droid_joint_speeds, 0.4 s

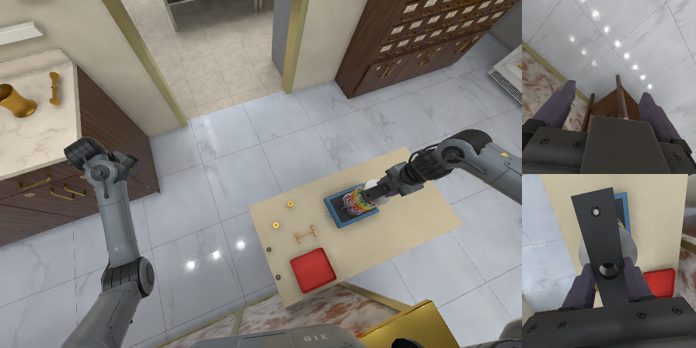R joints 64 79 -86 101 -71 -9 6, 379 -481 324, 0 0 -100, -96 -26 0, 41. L joints 20 14 9 87 26 -112 16, 508 431 332, 0 0 -100, 81 -58 0, 94. Torso joints 645. Base. Camera 216 -6 1012, 36 -4 -93, -11 -99 0

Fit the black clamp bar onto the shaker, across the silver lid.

[-0.04, -0.02, -0.02, -0.04, 0.06, -0.02, -0.02, 0.73, 0.00, 0.00, 0.00, 0.00, 0.00, 0.00, 0.00, 0.00, 0.000, 0.000, 0.000, 0.000]
